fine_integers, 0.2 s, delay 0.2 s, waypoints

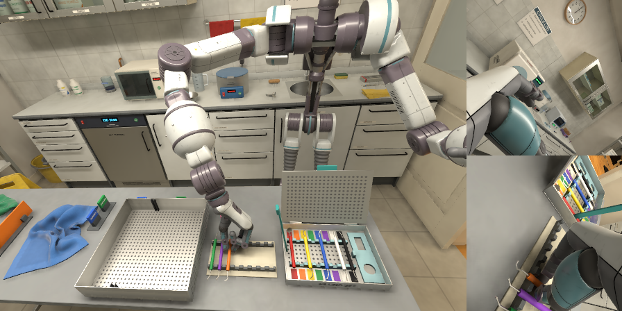R 756 -277 33, 41 -21 -89, -7 96 -26, 0, tips 21 45 154, 24 70 156, 9 54 93. L 760 229 410, 23 -97 1, -97 -23 -12, 119, tips 21 14 152, 30 -130 154, 6 -130 154. Base. Camera 1140 -125 703, -77 -22 -60, -22 97 -8
75594,-27692,3302,-1652,26998,-3362,0,2082,4453,15353,2409,7036,15626,868,5399,9268,75961,22944,40982,13217,-11826,14686,11900,2143,1354,15193,2992,-12958,15361,579,-13009,15449,0,0,0

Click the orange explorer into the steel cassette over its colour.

75654,-27850,3185,-1534,27104,-3291,0,2303,6092,14804,2628,5642,15011,868,5299,8868,76014,22923,40951,13155,-11776,14729,11900,2136,1348,15195,2994,-12955,15362,578,-13005,15449,-14,-2,0
